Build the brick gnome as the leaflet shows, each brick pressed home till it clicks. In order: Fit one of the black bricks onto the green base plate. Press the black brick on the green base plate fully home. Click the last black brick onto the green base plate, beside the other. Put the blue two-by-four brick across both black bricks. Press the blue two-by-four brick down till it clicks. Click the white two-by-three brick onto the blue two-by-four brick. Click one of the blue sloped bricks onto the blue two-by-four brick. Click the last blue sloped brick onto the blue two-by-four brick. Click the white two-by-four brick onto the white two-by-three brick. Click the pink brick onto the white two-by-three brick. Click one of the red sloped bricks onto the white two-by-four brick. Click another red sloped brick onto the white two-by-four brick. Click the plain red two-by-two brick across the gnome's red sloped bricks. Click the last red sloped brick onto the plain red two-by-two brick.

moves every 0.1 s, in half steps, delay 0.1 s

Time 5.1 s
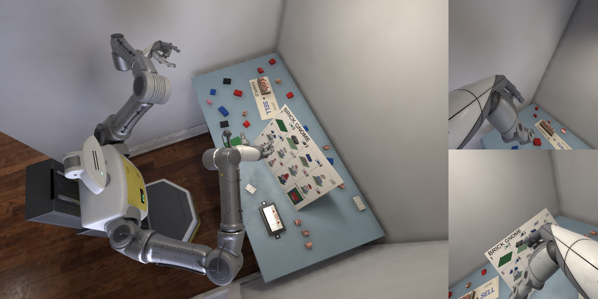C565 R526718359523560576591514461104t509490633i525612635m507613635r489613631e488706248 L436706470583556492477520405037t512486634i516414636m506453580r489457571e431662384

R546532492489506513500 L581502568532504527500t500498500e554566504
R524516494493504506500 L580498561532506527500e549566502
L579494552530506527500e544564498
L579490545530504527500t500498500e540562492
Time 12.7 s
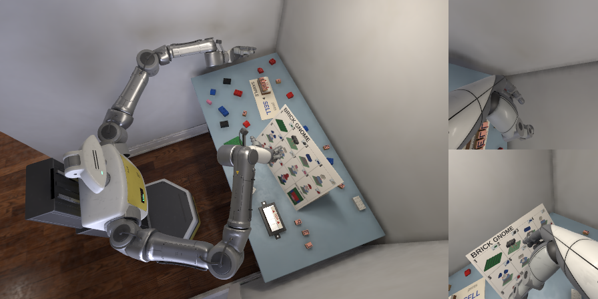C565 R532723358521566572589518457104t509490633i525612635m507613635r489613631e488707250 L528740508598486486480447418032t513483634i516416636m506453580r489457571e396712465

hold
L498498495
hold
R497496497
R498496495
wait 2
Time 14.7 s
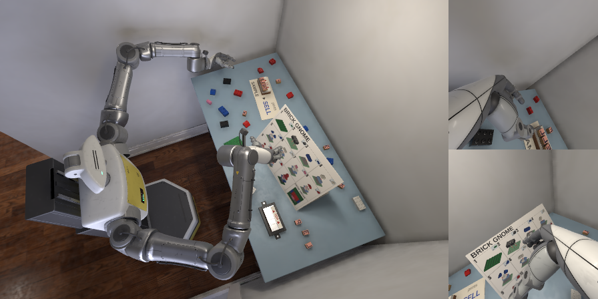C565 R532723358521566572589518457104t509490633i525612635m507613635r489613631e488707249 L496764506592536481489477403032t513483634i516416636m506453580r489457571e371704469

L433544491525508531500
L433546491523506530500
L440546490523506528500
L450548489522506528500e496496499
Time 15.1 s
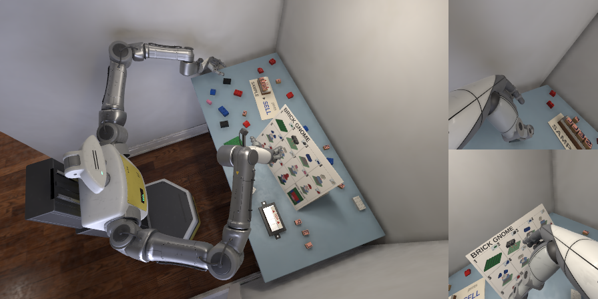C565 R532723358521566572589518457104t509490633i525612635m507613635r489613631e488707249 L482774505581556485488492401032t513483634i516416636m506453580r489457571e363703469

L483542489515504521500e524498499
L511532489509502514500
L516520493
L506506496
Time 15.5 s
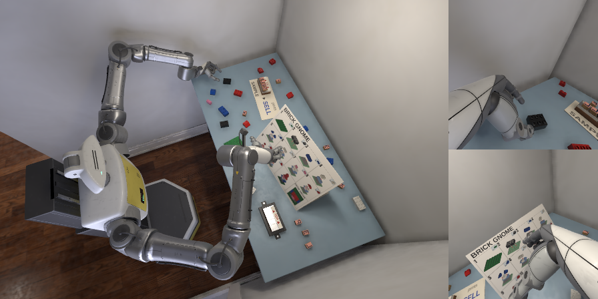C565 R532723358521566572589518457104t509490633i525612635m507613635r489613631e488707249 L479783503573568490486500401032t513483634i516416636m506453580r489457571e368703469

hold
hold
hold
L501498498502500501500
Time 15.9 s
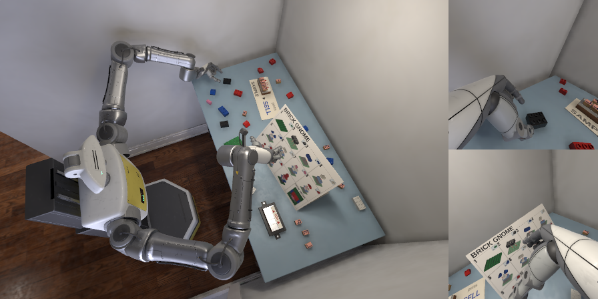C565 R532722358522566572589518457104t509490633i525612635m507613635r489613631e488707249 L479783503573568490486500401032t513483634i516416636m506453580r489457571e368703469

L510506495
L529518492
L542528492
L542528492
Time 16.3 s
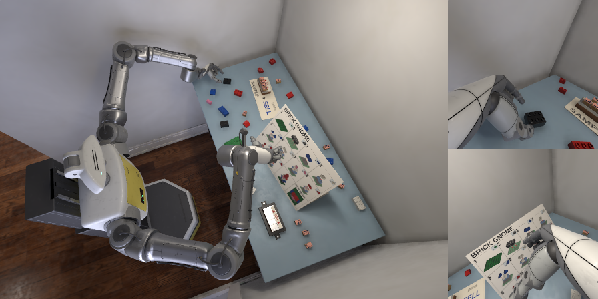C565 R532722358522566572589518457104t509490633i525612635m507613635r489613631e488707249 L483786502572568490486500401032t513483634i516416636m506453580r489457571e374705469

L531522493t501497500i500504500
L520512493t501496500i500505500
L510506497t501496500i500505500
L503500497t501496500i500504500
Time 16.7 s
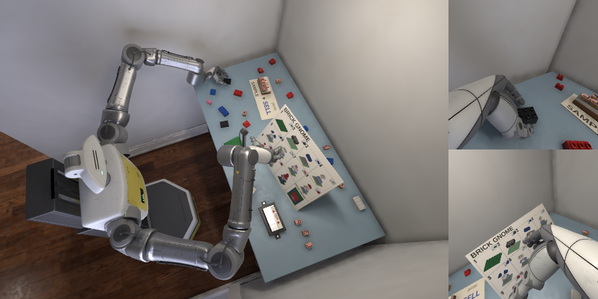C565 R532723358521566572589518457104t509490633i525612635m507613635r489613631e488707249 L489791502572568490486500401027t514480634i516420636m506453580r489457571e380707469

Lt501497500i500503500
Lt500499500
Lt500495499i500507499m500500499r500500499
Lt500498500i499503500m500500501r500499500
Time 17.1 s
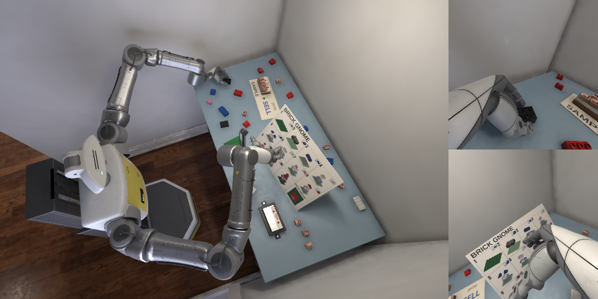C565 R532723358521566572589518457104t509490633i525612635m507613635r489613631e488707249 L490791502572568490486500401021t514476634i517424635m507453579r489457571e380707469

Lt501496500i500505500r500500501
Li500503500r500500501
Lt501497501
Lt500498500i500504499m500499500r500500499
Lt500492498i501510497m500500497r500500497
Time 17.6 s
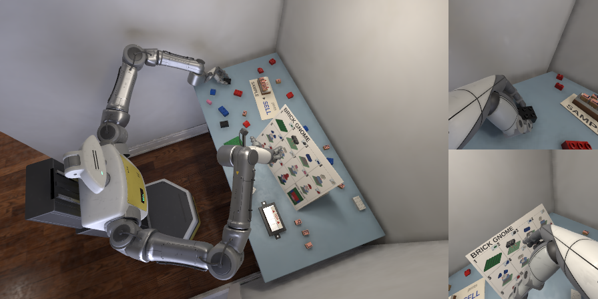C565 R532723358521566572589518457104t509490633i525612635m507613635r489613631e488707249 L490791502572568490486500401016t515473634i517427636m507453580r489457572e380707469

Lt501485496i502516496m500500496
Lt501483495i502516495r500500497
Lt501483496i502516496m500500497r500500497
Lt501483495m500500497r500500497
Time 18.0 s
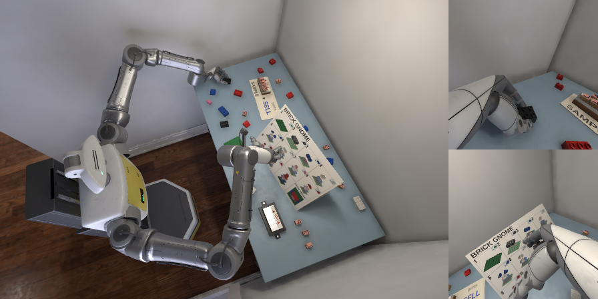C565 R532723358521566572589518457104t509490633i525612635m507613635r489613631e488707249 L490791502572568490486500401014t515472634i516430635m507453577r489456568e380707469

Lt501483495m500500497r500500497
Lt501483496m500500497r500500497
Lt501485496m500500497r500499497
Lt501485496m500500497r500499497
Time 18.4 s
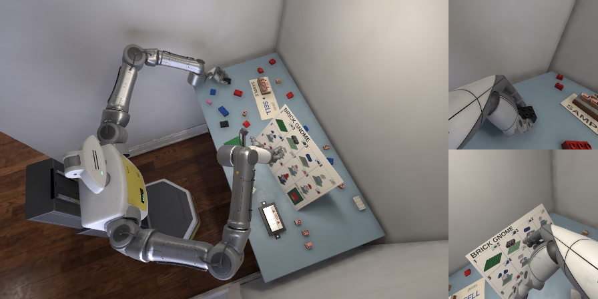C565 R532723358521566572589518457104t509490633i525612635m507613635r489613631e488707249 L490791502572568490486500401014t515471634i516429636m507453573r489456564e380707469

L497494497t501486496m500500497
Lt500486497i502515496m500499497r500499498
Lt500486497
Lt500486497i502514496m500499498r500499499
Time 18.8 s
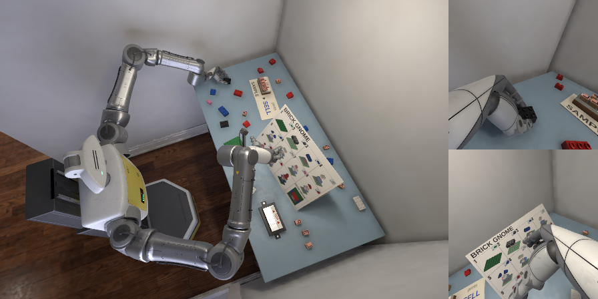C565 R532723358521566572589518457104t509490633i525612635m507613635r489613631e488707249 L489791502572568490486500401015t515472634i516430635m507452569r489455561e379707469

Lt500486497m500499499r500499499
L500494496t500487497i502512497
L500474496t500488497
L501452492t500488497e498474493
L514436469499500502500t500488497e507462488
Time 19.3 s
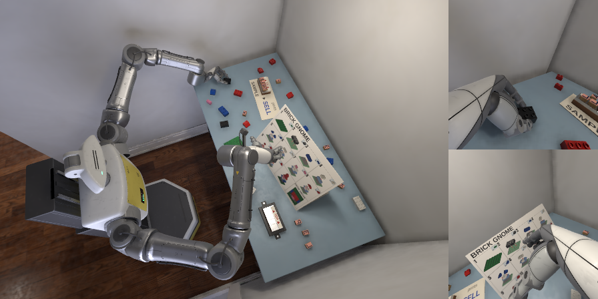C565 R532723358521566572589518457104t509490633i525612635m507613635r489613631e488707249 L490788501572568490486500401016t515472634i516430636m507451567r489454560e378705468

L530432443496500505500t500488497i501511497e520456482
L544442418488500508500t500488497e538460478
L547454407483498511500t500488497e548464476
L543466401479492516500t500488497i502512497
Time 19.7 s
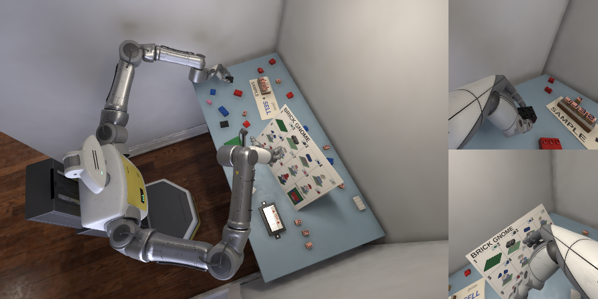C565 R532723358521566572589518457104t509490633i525612635m507613635r489613631e488707249 L496776489570571487487495401016t515472634i516429636m507451567r489454560e383696464

L537470394476488519500t500488497
L530476389473484520500t500488497
L526478388472484517500t500488497
L522482386475482514500t500487497e560480465
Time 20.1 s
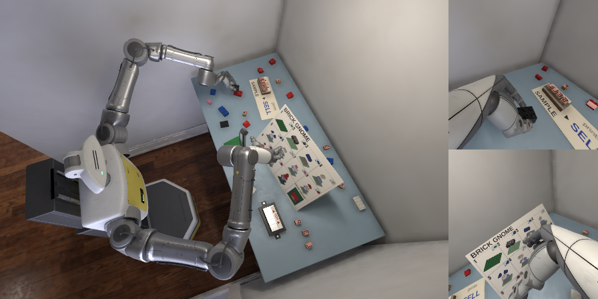C565 R532723358521566572589518457104t509490633i525612635m507613635r489613631e488707249 L503771468562576481498477403016t515472634i516429636m507451567r489454560e393691459

L518486387480482512500t500487497e560478461
L515486384486482508500t500487497e561478457
L513488383495482502500t500488497e564478452
L509490381503482499500t500488497e571472439
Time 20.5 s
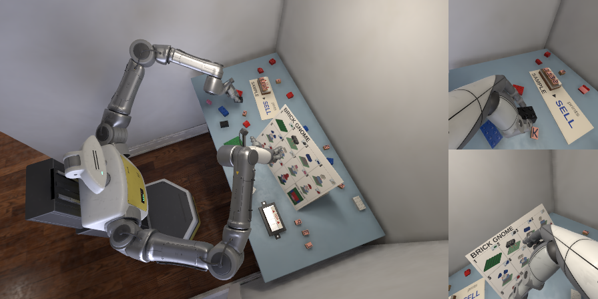C565 R532723358521566572589518457104t509490633i525612635m507613635r489613631e488707249 L507768445560577479512465407016t515472634i516429636m507451567r489454560e405685450

L506494380510480495500t500488497
L497500379519480495500t500488497
L491504379526480493500t500488497
L481512381531480493500t500488497
